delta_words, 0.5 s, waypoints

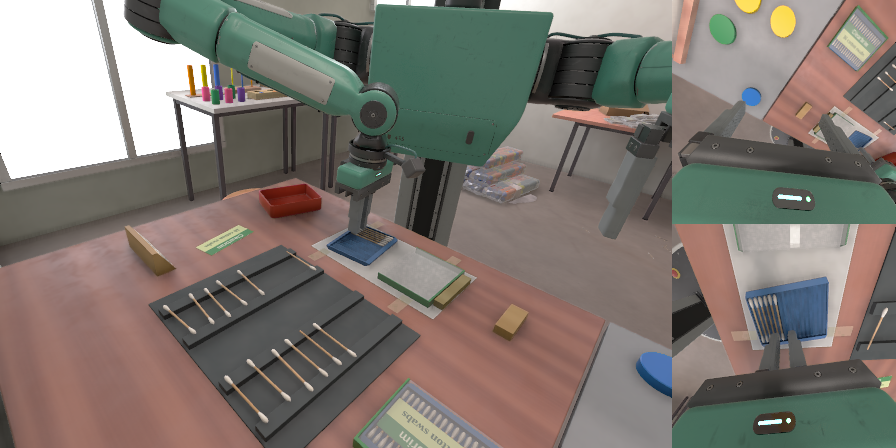R 59 319 578, -5 100 3, -59 -1 -81, 13. L 310 139 257, 0 100 0, -94 0 35, 110. Camera 351, 3 49 87, 100 -6 0

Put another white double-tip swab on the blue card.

R left 129 up 18 near 104 tipnear 1 cw 9 tipright 2 L right 0 tipaway 0
